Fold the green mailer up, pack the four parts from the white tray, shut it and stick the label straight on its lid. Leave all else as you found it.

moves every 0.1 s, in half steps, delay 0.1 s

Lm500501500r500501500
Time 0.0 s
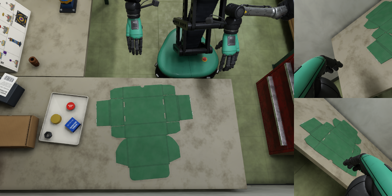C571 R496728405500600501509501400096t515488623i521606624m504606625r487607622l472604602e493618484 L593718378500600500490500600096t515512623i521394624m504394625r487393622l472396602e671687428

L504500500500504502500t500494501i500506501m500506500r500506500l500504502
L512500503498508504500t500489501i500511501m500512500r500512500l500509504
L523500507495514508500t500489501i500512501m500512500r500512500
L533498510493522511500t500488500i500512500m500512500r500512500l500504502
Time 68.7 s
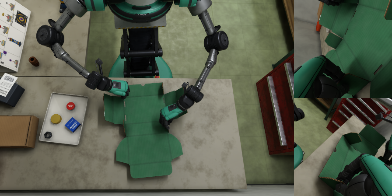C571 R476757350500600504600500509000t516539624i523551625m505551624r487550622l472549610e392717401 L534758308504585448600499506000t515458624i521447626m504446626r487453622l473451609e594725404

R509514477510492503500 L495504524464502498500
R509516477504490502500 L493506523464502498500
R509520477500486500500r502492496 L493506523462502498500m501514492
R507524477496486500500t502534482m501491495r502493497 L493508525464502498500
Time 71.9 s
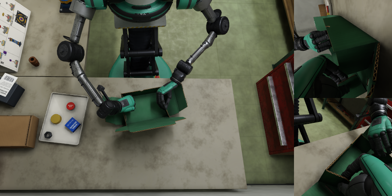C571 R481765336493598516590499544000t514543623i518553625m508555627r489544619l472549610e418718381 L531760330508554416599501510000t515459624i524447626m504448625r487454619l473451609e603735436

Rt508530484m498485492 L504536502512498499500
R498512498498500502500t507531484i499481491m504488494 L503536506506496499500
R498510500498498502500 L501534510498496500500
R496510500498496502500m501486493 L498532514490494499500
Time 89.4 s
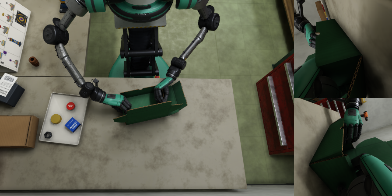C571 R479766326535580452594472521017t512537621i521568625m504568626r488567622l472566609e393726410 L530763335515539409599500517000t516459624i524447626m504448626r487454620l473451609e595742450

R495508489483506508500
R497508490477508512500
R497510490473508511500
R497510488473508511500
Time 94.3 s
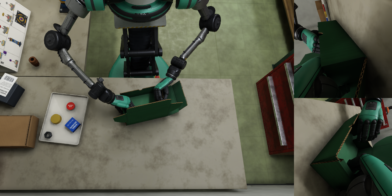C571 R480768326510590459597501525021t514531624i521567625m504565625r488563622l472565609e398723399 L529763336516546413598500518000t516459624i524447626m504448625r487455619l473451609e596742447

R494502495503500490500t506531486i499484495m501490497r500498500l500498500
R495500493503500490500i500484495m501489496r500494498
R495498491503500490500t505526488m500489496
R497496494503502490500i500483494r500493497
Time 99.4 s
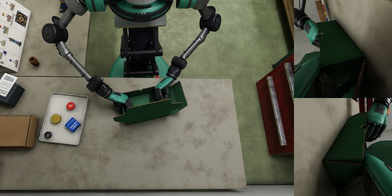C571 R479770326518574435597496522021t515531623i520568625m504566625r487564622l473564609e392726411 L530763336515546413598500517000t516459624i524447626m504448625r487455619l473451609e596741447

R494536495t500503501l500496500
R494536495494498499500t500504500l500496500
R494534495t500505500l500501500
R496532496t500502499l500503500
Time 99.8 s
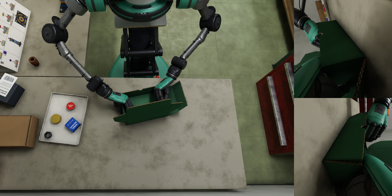C571 R479770326517574435597497522019t515534625i520568625m504567625r487564622l472560609e392726411 L530763336515546413598500517000t516459624i524447626m504448625r487455619l473451609e596741447

R496528496496496498500t501513495i500495499m500497499l500506500
R496526496t503525489i500488497m500493498r501498499
R496522496t504534484i500483495m500491497r501497499
R496518496t504532484l500499500
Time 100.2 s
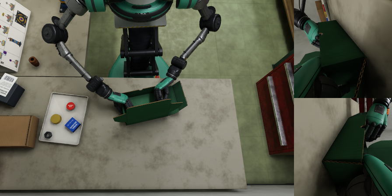C571 R479770326518574435597496522014t515536624i520566624m504565625r487564622l472565609e392725411 L530763336515546413598500517000t516459624i524447626m504448625r487455619l473451609e596741447

R498516498496496498500t504532484m500493497r500495498
R498512498
R498510498l500499500
R498506498i500487496
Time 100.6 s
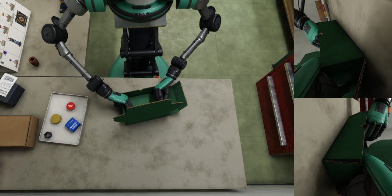C571 R478770326516574435598497521010t515538623i521564624m504564624r487563621l473564609e392725411 L529763336515546413598500517000t516459624i524447626m504448625r487455619l473451609e596742447

R500504498
R500504498
R500504498498494496500m501494498
hold
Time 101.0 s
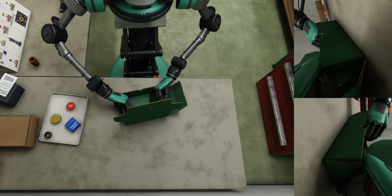C571 R478770326516574435598498521009t516539624i522562624m504563624r487562621l473563609e392725411 L529763336515547413598500517000t516459624i524447626m504448625r487455619l473451609e596742447

Ri499489496
R500504500
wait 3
R500502500
R500500500
R502498500498496496500
R502494500
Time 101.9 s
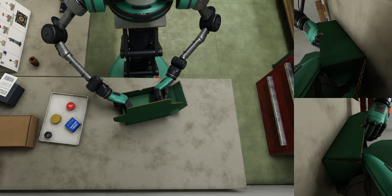C571 R478770326516575435598498522008t516539623i521562624m504562624r487562621l473563609e392725411 L529763336515547413598500517000t516459624i524447626m504448625r487455619l473451609e596742447

R502494500500496496500
R502494500t503532484i499488496m500493498l500498500
hold
hold
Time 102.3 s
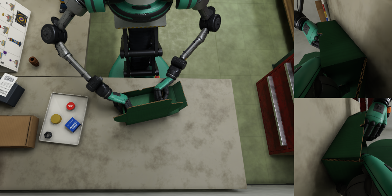C571 R478769326516575436598498521006t516540623i521561624m504562624r487562621l473563609e392725410 L529763335515547413598500517000t516459624i524447626m504448625r488455619l473451609e596742447

Rl500499500
hold
Rt502531483
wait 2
R502500500496494496500
R502504500
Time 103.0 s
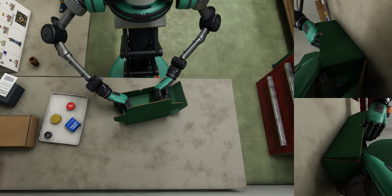C571 R478769326516575436598498521004t516540624i521559624m504560624r487561621l472562609e392725410 L529763335515547413598500518000t516459624i524447626m504448625r488455619l473451609e596742447

R502510500494496495500r501497500
R504512500
R504518500492496495500
R504526500492496497500r500496499
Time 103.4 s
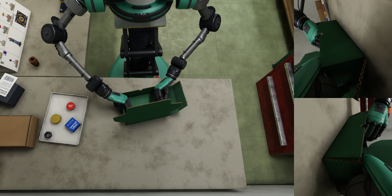C571 R478770326516574435598498522004t516541624i521559624m504560624r488561621l473562609e392725411 L529763336516546413598500517000t516459624i524447626m504448625r487455619l473451609e596741447

R502532500492496497500i500491496
R502540500490494497500t503531483i500490496
R502544500
R502546500488494499500
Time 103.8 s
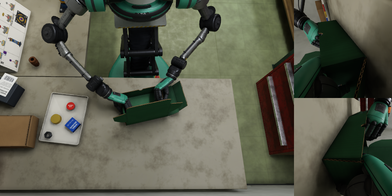C571 R478770325516574434598498521004t516540624i521559623m504560624r488560621l473562609e392725411 L530763336515546413598500517000t516459624i524447626m504448625r487455619l473451609e596741447

R502548500
hold
hold
Lt501482493i497510496m500505498r500499501
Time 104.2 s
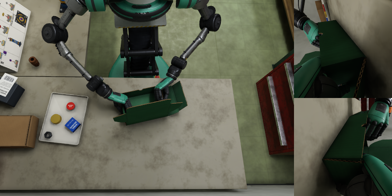C571 R478770325515574434598499521004t516540624i521559623m504560624r488560621l473562609e392725411 L530763336515546413598500517000t516460624i524447626m504448625r487454619l473451609e596741447

Lt500501500i500501500m500501500r500501500
Li500499500m500499500r500499500l500499500
Lt500501500i501499500m500498500r500498500l500498500
Lt501501499i500498499m500497499r499497501l500497500
Lt501502500i500497500m500497500r499496502l500496500
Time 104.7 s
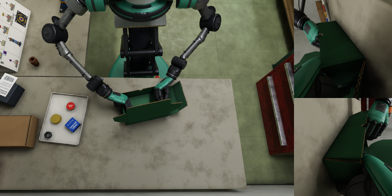C571 R478770325515574434598499521004t516540624i521559623m504560624r488560621l473562609e392725411 L529764336515548414598500517001t516462625i525445626m504446626r487454617l473449609e596741447

Lt500508500i499492500m500491500r499488503l499488500
Lt499510500i499490500m500489500r499479504l499484500
Lt499508500i498491499r500479505l500487500
Lt499504500i497496499r501481505
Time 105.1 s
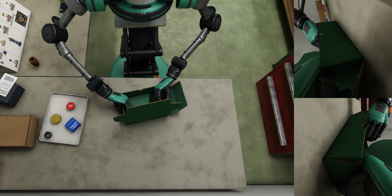C571 R478770325515574434598499521004t516540624i521559623m504560624r488560621l473562609e392725411 L530764336515549414598501518020t516470624i524433626m504436626r487446616l472436609e596741447

Li497501498m500499499r503480504
Li497504498r503479504l500499500
R504546500 L502518496i498506498r503479505
R504544500488494497500 L502504502510498499500i499509498m501504499r502480506
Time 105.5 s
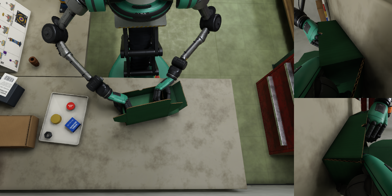C571 R478770325515574434598499521004t516540624i521559623m504560624r488560621l473562609e392725411 L530764336515549414598501518029t515473624i520427626m503431626r489439616l473432609e596741447

R504542500490494497500 L501486506516498502500i500510499r502480506
R502538500490494499500 L501460508519498506500i501504500r499496502
R502534500492496501500r500496499 L503450510525500509500i501500501r498509500
R502532500 L505452507531502511500r497512500
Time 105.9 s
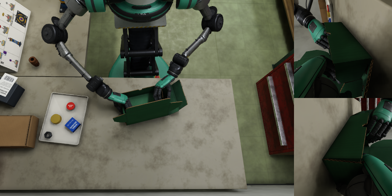C571 R478770325515574435598499522004t516541623i521559623m504560624r488560621l473561609e392725411 L530759339514558420598502519022t515473624i520436625m505435625r490421622l472432609e598740446

R502530498492496499500 L508456503535502514500i501499501r498510499
L508456503535504514500m499499500e516478460
L520456504533504516500
L540458504530502517500r500501500
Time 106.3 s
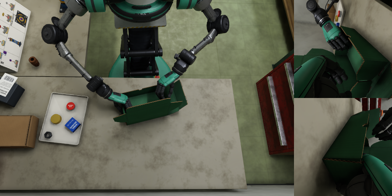C571 R478770325515574435597500523004t516541623i521559623m504560624r487560621l473561609e392725410 L531749342506576436598507518023t515473624i521435626m504434625r487433622l472432609e603735438

L564460505530500519500
L584462505528500523500
L594466506525498525500e537462532
L596474508522498522500e524474537
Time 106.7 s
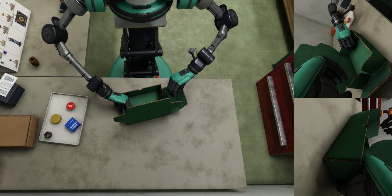C571 R478770325515574435597500523004t516541623i521559623m504560624r487560621l473561609e392725410 L546740344494588452596518520023t515473624i521435626m504434625r487433622l472432609e611726438

L587492510514500520500
L574514508508500517500
L552536506502498514500
L530552501501498510500
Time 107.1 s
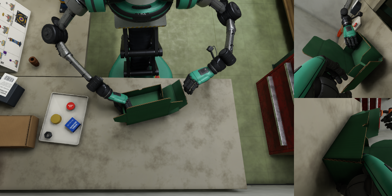C571 R478770325515574435597500523004t516541623i521559623m504560624r487560621l473561609e392725410 L562739347481590460593530522023t515473624i521435626m504434625r487433622l472432609e614722446

L512552497499500506500
L504540496500500504500
L500524496
L500512496
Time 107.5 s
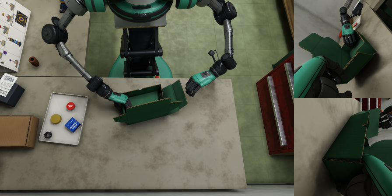C571 R478770325515574435597500523004t516541623i521559623m504560624r487560621l473561609e392725410 L564748348477588459591535522023t515473624i521435626m504434625r487433622l472432609e611727450

hold
hold
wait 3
L499504492
hold
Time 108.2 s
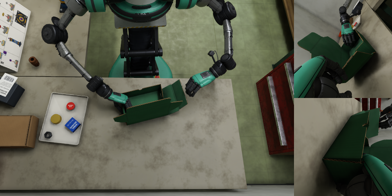C571 R478770325515574435597500523004t516541623i521559623m504560624r487560621l473561609e392725410 L564749348477588459591534522023t515473624i521435626m504434625r487433622l472432609e611727450

L501504494
hold
hold
L492510497499498506500t500501500i500498500m500499501r500498500l500498500
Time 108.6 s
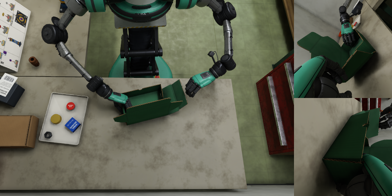C571 R478770325515574435597500523004t516541623i521559623m504560624r487560621l473561609e392725410 L564749347477588459591534522023t515473624i521435626m504434625r487433622l472432609e611727450

L482520498499498512500t500507500i500492500m500493501r500493500l500493500
L470526497496498520500t500510500i500490500m500490500r500490500l500490500
L462526496493498525500
L457522491493498531500m501493500
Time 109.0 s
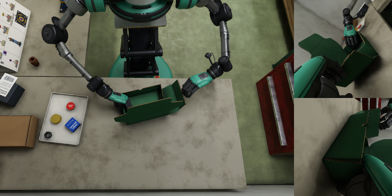C571 R478770325515574435597500523004t516541623i521559623m504560624r487560622l473561609e392725410 L559753348466583456585547522040t515481624i521425626m503425625r487424622l472423609e605733453

L455512485490500535500m501498500
L454508483490500533500
L452508483493500527500
L452508483496500522500
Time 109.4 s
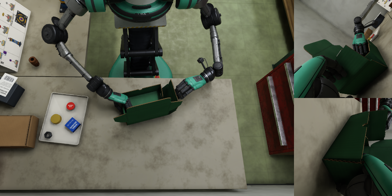C571 R478770325515574435597500523004t516541623i521559623m504560624r487560622l473561609e392725410 L550754345450571451573565519043t515483624i521424626m504423625r487423622l472422609e597740453

L452506481496500518500
L452500483497500512500i500499500
L452494483
L452492483i499498500
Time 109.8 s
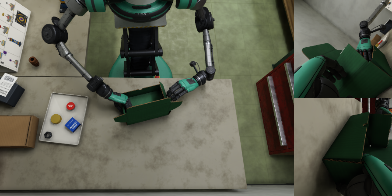C571 R478770325515574435597500523004t516541623i521559623m504560624r487560622l473561609e392725410 L539754343442563449566574517043t515483624i521426625m504423625r487423622l472422609e589746451

L452490483503500494500e506498481
L453498485506500483500i500496500
L459504486507498473500i501496500
L469508489506498466500
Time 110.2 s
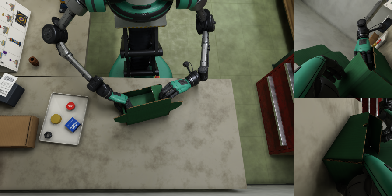C571 R478770325515574434597500523004t516541623i521559623m504560624r487560622l473561609e392725410 L530752340447569451571568519044t515483624i520424625m504423625r487423622l472422609e590745447

L477512491506496462500
L481518492504496462500t501494500i500501500r500505500l500504500
L485518492500496464500t502489499i500504500m500502500
L487518491499496470500l500504500
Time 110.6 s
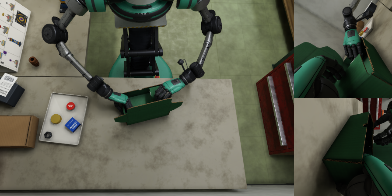C571 R478770325515574434597501522004t516541623i521559623m504560624r487560622l473561609e393725410 L527754339469581451586546522049t513487624i521423625m504423625r487426622l472424609e596741441

L491518491498496478500
hold
hold
L495510493502500500500
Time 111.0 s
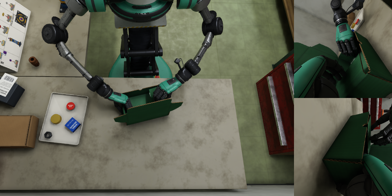C571 R478770325514574434598501522004t516541623i521559623m504560624r487560622l473561609e393725410 L527756339482584449591535524046t513485624i521424625m504425625r487428622l472426609e597740438

Lt503489500
Lt503488499i500504500
L493512493500502498500t503487499
L493520491501500488500t503486498i500505499m500501499
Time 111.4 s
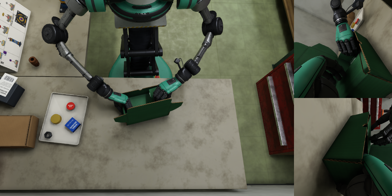C571 R478770325514574434598501522004t516541623i521559623m504560624r487560622l473561609e393725410 L527756339482584449591534524045t513485624i521424625m504425625r487428622l472426609e597740438

L491530487500500478500t503485498i500506499
L494534485501500472500t504484498m500501499
L498536486501498470500t504483498m500501500
L502534486501498472500t504482497i500504499
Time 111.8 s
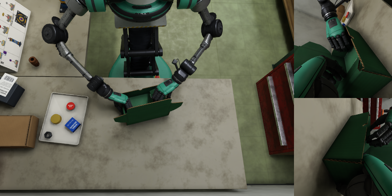C571 R478770325514574434598501522004t516541623i521559623m504560624r487560622l473561609e393725410 L527759338497586448595518525041t513483624i521427625m504427624r487428622l472426609e596740435

L504538486503500474500m500501500
L504532486505500474500t502484497i500505499m500501500
L503528488505500476500t502482497i500507500m500504500r500503500l500503500
R500530500 L505524494502502486500t502483497m500504500
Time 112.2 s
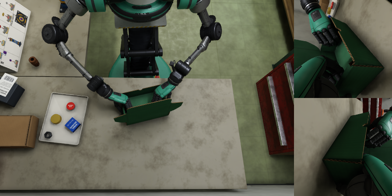C571 R478770325514574434598501522004t516541623i521559623m504560624r487560622l473561609e392725410 L529765336514585449597499526032t514476623i521430624m504428624r487428622l472426609e594740431

L506520499496502498500t502482496i500507499m500505499r500504500l500504500
L508518503494500503500t502481495i500507498m500505499r500504500l500504500
L508516503491500505500t503481495i500508498m500505499r500504500l500504500
L506514505489500505500i500508498
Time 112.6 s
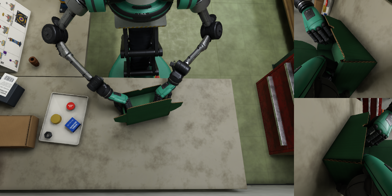C571 R478770325514574434598501522004t516541623i521559623m504560624r487560622l473561609e392725410 L531767337516582446597498526018t512468622i521436623m504434623r487433622l472431609e595740432

L503514506487500505500t505484495i500509498m500504500r500502500l500503500
L501512506488500503500t505483495i500512497m500504500r500502500
L500512504488500503500t506482494i500514496m500505499r500503500l500503500
L500510502t506480493i499514496m500506498r500503500
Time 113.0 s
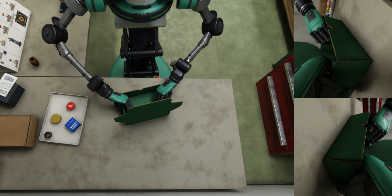C571 R478770325515574434597500522004t516541623i521559623m504560624r487560622l473561609e392725410 L532767338514577437596504526013t511465622i521437624m504437624r487436622l472434609e597740438

Lt507478492i499514496m500506498r500503500l500503500
L498510500t507477492i499514496m500506498r500503500
Lt507477491m500506498l501503500
Lt508476490i500511496m500506498r500503500l501503500
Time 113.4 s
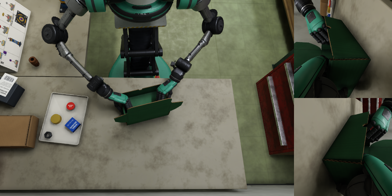C571 R478770325515574434597501523004t516541623i521559623m504560624r487560622l473561609e392725410 L532767338513575435596505526004t511462622i520443623m504442623r487440622l472438609e598739441

Lt508475489i500512495m500507498r500503500l500503500
Lt508474488i500513495
R500522500 L496508498r501505498l500502500
R500516500 L498506496502502500500r501506498
R500508500494500497500 L501504490502504500500l501503499
R502502500494506497500 L504504482502508500500t508473488i499512495r500504498l500502499
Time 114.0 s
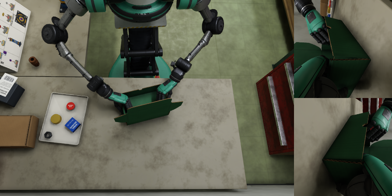C571 R478770325515574434597501523004t516541623i521559623m504560624r487560622l473561609e392725410 L532767338513575435597505526003t511462622i521444623m504443623r488442622l472441610e598739441

R504502500494510497500 L507504473500512500500m500507497r500505498
R506502503494512495500e497502510 L511504469500516500500
R508504503496514496500 L514504467500516500500
R508504503496516498500i499490496 L514506465502516500500
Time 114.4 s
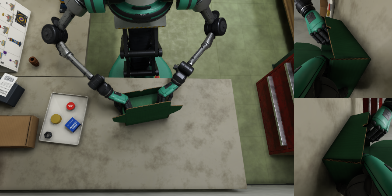C571 R478770325510573433599501515004t516541623i522559623m504560624r487560622l473561609e392726411 L533767334508575434598505517003t512462622i521444624m504443623r487442622l472441609e601736435

R508504503496512498500 L511506469502514502500
R506504503494508497500t503530484 L508504479500510502500
R504502502494504497500 L505504489
hold
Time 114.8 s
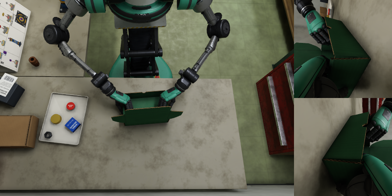C571 R479770325503573432600501505004t516541623i521559623m504560624r487560622l473561609e393728413 L534766328501575434600505507003t512461622i521443624m504443623r487442622l472441609e602733430

hold
R502504500494496497500t503529485 L502512498496498498500t508476489i499512495
R502504498492494495500t503527487i499492497m500495498r500497499 L500516502492496497500t508478491i499511496
R500506496490490495500t502526487m500496498 L499524506490494495500t508479492i500510497m501507497r501505498
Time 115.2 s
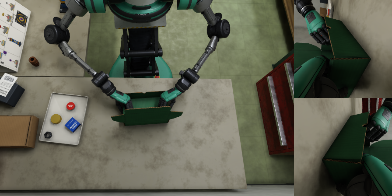C571 R479770325503573432600500505004t516541623i521559623m504560624r487560622l473561609e394728413 L534767328501574433600504507003t512462622i521443624m504443623r487442622l472441609e602733430

R501510494490490495500t501525488i499493498 L499530508490494495500t508480492i500509497m501506497l500501500
R498516496490492495500t500525488i500494498m500497498 L499534508492496497500t508481493
R498524496489492495500i500495498m500498499r501499499 L499540506498498498500i500508497r500504498
R498532496488494497500t499524489 L500544504500498498500t507479491m500503499
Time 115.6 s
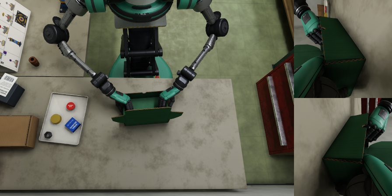C571 R479769325506572431600499508005t518540624i521559623m504560624r487560622l473561609e393727412 L534768328506568426599503510004t511462622i520444624m504443623r488442622l472441609e602735433

R498538496488494497500t500524489r500498499 L500548502
R498542496 L502552502t507480492r501503499l501501500
R498546496 L502554502500502496500
hold
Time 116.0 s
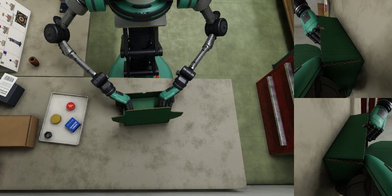C571 R479770325505571430600499507005t518540624i521559623m504560624r487560621l473561609e394728413 L534768328506567426599503511004t509462622i521444624m504443623r487442621l472441609e601736433

hold
R498542496486490496500 Li499507497
Rt501523490 L502550498496502498500
hold
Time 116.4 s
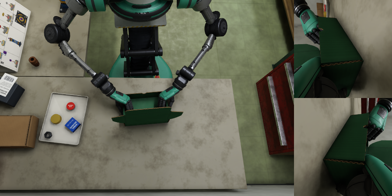C571 R479770325505571430600499506005t517540624i521559623m504560624r487560621l473561609e394728413 L534769329507568427599502512004t508463622i521444624m504443623r488442621l472442609e600736433

hold
R500542496t501518493i500496499m500498499 Lt507485495i500505498m500502499r500502499
Rt500506498i500499500m500499500r500499500 Lt502495499i500502500m500501500r500501500
Rt500499500i500501500m500501500r500501500l500501500 Lt500501500i500499500m500499500r500499500l500499500
Ri500502500m500502500r500502500l500502500 Lm500498500r500498500l500498500
